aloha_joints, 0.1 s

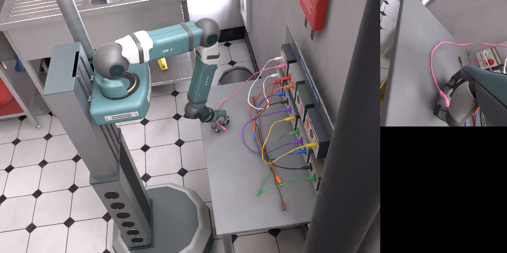R joints -21 90 111 -62 -29, 405 130 -2, 21 -23 -95, 72 69 0, 1, tips 18 34 106, 18 58 107, 7 43 68. Torso joints 900. Camera 326 -975 1359, -4 64 -76, 99 -9 -13
[-0.369, 1.573, 1.938, -1.075, -0.499, 0.01, 0.018, 0.034, 0.106, 0.018, 0.058, 0.107, 0.007, 0.043, 0.068, 0.900]

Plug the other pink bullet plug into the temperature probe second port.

[-0.370, 1.551, 1.963, -1.077, -0.502, 0.00, 0.018, 0.037, 0.105, 0.019, 0.055, 0.106, 0.007, 0.043, 0.065, 0.900]
